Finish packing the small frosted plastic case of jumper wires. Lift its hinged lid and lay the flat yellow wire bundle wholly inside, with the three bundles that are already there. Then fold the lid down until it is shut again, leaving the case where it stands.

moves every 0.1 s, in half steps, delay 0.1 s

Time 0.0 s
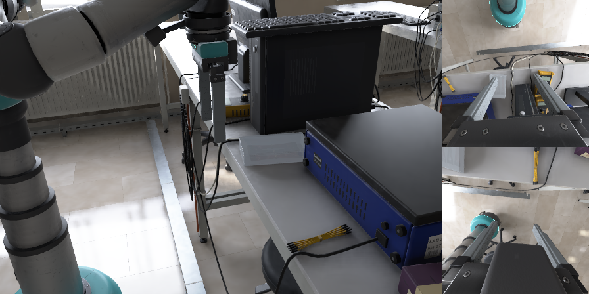C527 R494570400499600500525500403080e438530370 L477549501499600500475500597080e424500541

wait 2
L502504496498496499500
L505512489492490498500
L507520481488486497500
L507528475484480497500e493508515
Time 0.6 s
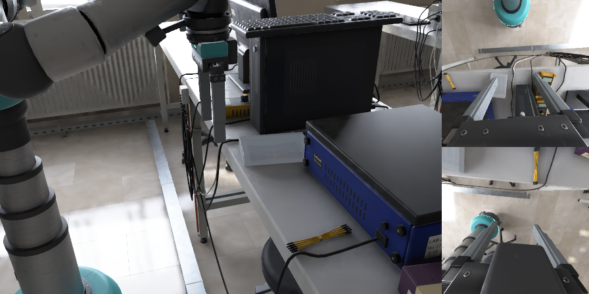C527 R494570400499600500525500403080e438530370 L478551499501600495469505595080e424502542

L509532467478472496500e495508515
L510536459473466496500e493514519
L509540453467460500500e494520522
L507538448462454502500e493524525
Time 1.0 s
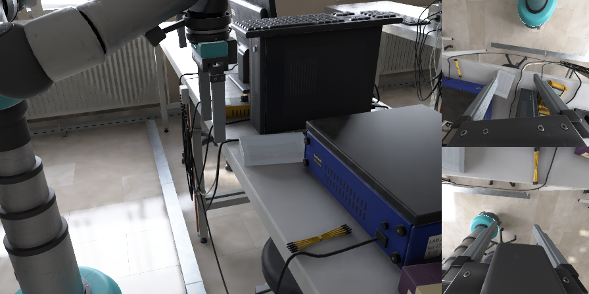C527 R494570400499600500525500403080e438530370 L480559491506597477447523582080e423504546

L504536444457450507500e492526527
L503534442453444511500e489526528
L502530444450440518500e486526529
L501524445445436523500e486530529
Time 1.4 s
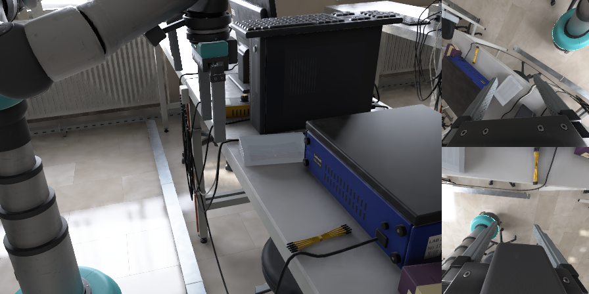C527 R494570400499600500525500403080e438530370 L481566479514586450418538543080e421510551

L501518450443434528500e484530530
L501512456440432534500e481532531
L501506465439432540500e479530530
L502502477438434544500
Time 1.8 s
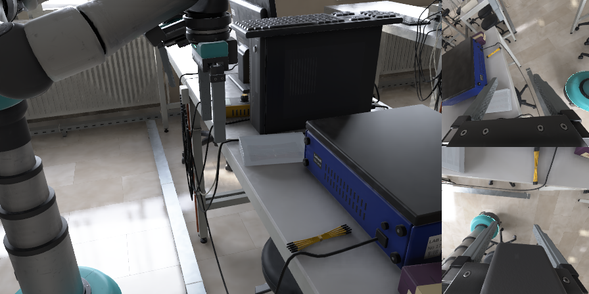C527 R494570400499600500525500403080e438530370 L481569469527564428404521482080e417516558

L505500489438434544500
L508500502439436545500
L508500511439440545500
L509502519442444544500
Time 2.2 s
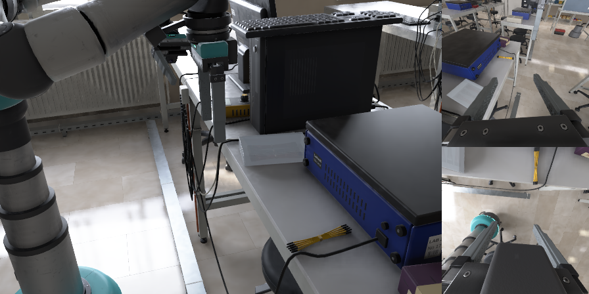C527 R494570400499600500525500403080e438530370 L483570469547541421424473441080e413522563

L508502526446448541500e479524521
L506504529450452536500e482518516
L503506532457458531500e482514514
L503508532463464527500e482514514
